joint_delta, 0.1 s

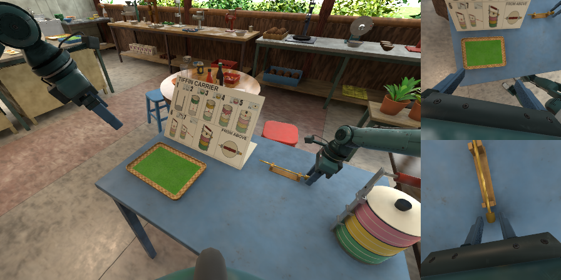R joints 89 45 -128 60 127 -54 -61, 538 -369 849, 2 23 -97, 87 -48 -10, 34. L joints 94 59 -74 98 100 -87 -9, 501 255 1152, 23 -31 -92, -77 -64 1, 109. Torso joints 453. Base. Head 0 40. Camera 114 0 1390, 77 0 -64, 0 -100 0

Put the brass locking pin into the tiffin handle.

R500500500501500500500466 B500500500 E500500
